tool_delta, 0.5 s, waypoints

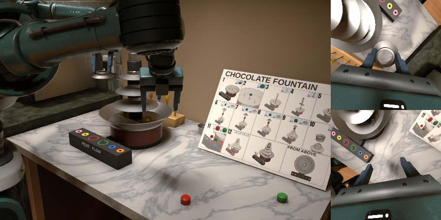R -14 274 834, -4 91 41, 100 0 9, 78. L -247 245 1197, -6 97 -23, -97 -1 24, 50. Base. Camera 487, 0 32 95, 100 -1 0

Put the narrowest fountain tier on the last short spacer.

R500500500 L573413387501499500490
